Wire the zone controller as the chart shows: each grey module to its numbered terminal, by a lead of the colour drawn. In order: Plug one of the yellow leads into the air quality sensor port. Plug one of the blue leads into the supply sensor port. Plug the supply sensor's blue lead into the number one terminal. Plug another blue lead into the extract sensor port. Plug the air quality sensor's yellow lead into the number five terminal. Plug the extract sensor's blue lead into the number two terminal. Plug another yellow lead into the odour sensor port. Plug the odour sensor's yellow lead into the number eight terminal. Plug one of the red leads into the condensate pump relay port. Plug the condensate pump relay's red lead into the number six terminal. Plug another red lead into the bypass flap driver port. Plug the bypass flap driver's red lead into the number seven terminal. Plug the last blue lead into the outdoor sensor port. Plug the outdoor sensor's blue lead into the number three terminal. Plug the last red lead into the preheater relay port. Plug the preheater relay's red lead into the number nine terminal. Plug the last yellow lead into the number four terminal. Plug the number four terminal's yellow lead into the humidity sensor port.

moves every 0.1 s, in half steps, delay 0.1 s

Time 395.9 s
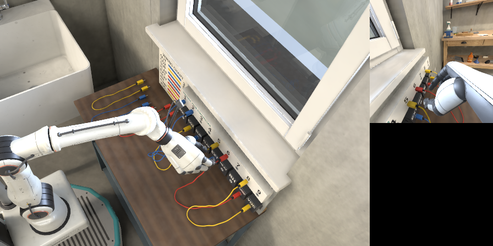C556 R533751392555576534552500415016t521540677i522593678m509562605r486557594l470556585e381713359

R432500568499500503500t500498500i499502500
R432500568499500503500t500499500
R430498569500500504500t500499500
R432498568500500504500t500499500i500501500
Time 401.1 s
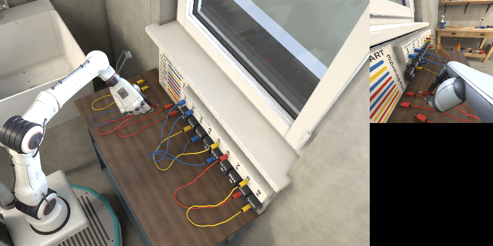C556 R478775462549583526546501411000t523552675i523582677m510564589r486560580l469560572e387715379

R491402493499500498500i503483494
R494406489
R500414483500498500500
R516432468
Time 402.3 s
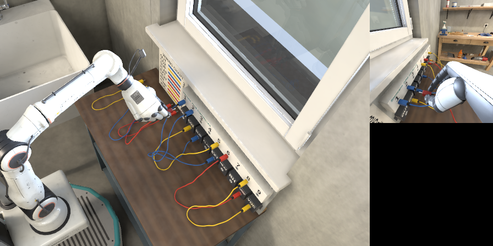C556 R500750430549583527548500413000t523552675i523582677m510564589r486561580l469560572e382713363

R565500422
R564502425
R561506428
R552524440499500498500
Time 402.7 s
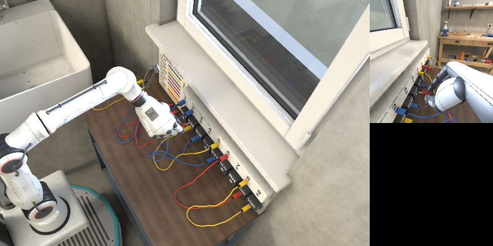C556 R514750414548583528550500413000t522552675i523583677m510564589r486561580l469560572e382713361

R539550462
R527574481499500498500
R521588492
R518596497
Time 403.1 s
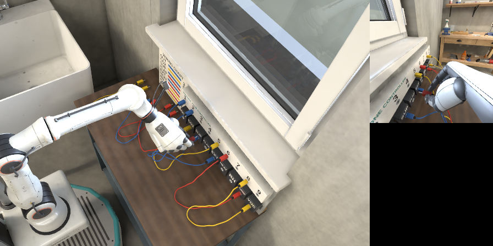C556 R521765409548583528551500414000t522552675i523583677m510564589r486561580l469560572e383713361

R515598501502500499500
R516592503502498499500
R518580504
R522558509
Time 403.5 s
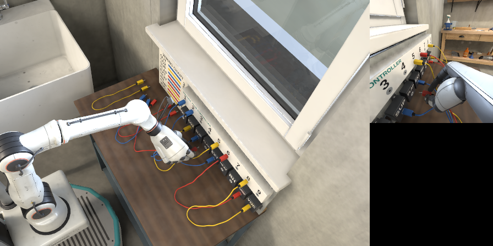C556 R525784409548582529551500414000t522552675i523583677m510564589r486561580l469560572e388713364

R527530515
R523508515
R511500507t501516495i503484495
Rt501518494i503482494
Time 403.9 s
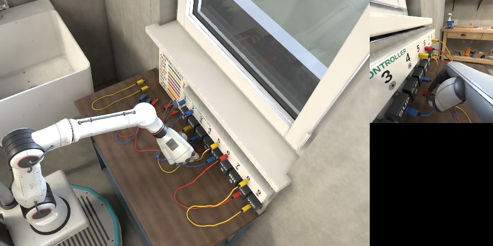C556 R530788412548583529551500414000t522552675i523583677m510564589r486561580l469560572e393714367

Rt500512497i501488496r500501499
Rt500507498i501492497
Ri501492498
Rt500508498
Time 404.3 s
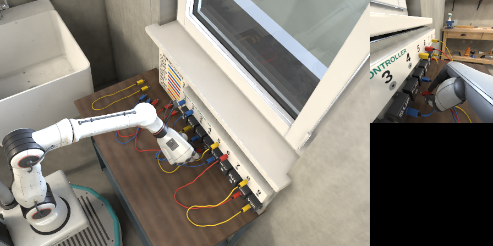C556 R530788412548582529551500414001t522551676i523583677m510564589r486562579l469560572e393714367

hold
hold
hold
hold
